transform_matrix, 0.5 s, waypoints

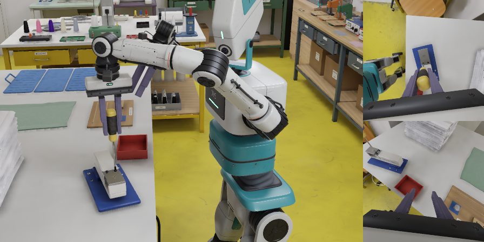R 389 -216 201, 52 16 -84, 29 -96 0, 55. L 522 161 220, 0 0 -100, 100 2 0, 29. Base. Camera 646 1449 791, -23 -89 -39, -97 26 -1
right matrix: 0.802 0.295 0.520 0.389 0.247 -0.956 0.161 -0.216 0.544 -0.001 -0.839 0.201; gripper: 0.055
left matrix: -0.023 1.000 0.003 0.522 1.000 0.023 -0.003 0.161 -0.003 0.003 -1.000 0.220; gripper: 0.029
base: 0.000 0.000 0.000

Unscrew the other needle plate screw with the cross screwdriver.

left matrix: 0.773 0.635 -0.002 0.523 0.635 -0.773 -0.003 0.159 -0.003 0.001 -1.000 0.226; gripper: 0.010
base: 0.000 0.000 0.001
